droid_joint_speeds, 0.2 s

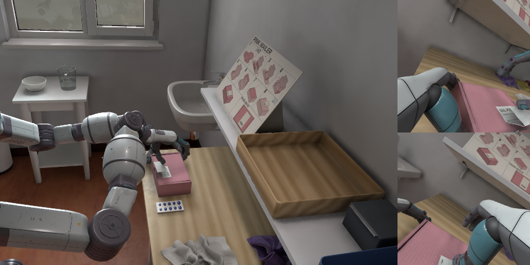R joints 101 4 -73 93 14 -91 73, 798 242 910, 31 1 -95, 95 4 31, 72, tips 21 17 153, 30 109 154, 5 110 154. L joints 53 46 -8 87 96 -56 15, 796 353 815, 2 -85 -53, -100 -2 0, 119, tips 21 24 146, 29 -135 149, 6 -129 155. Torso joints 346. Base. Camera 580 -917 1746, 23 83 -51, 97 -22 8

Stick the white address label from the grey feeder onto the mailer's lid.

[0.00, 0.02, -0.08, 0.15, -0.22, -0.09, 0.10, 0.39, 0.000, 0.000, 0.000, 0.000, 0.000, 0.000, 0.000, 0.000, 0.000, 0.00, 0.00, 0.00, 0.00, 0.00, 0.00, 0.00, 0.00, 0.000, 0.000, 0.000, 0.000, 0.000, 0.000, 0.000, 0.000, 0.000, 0.000, 0.000, 0.000, 0.00]
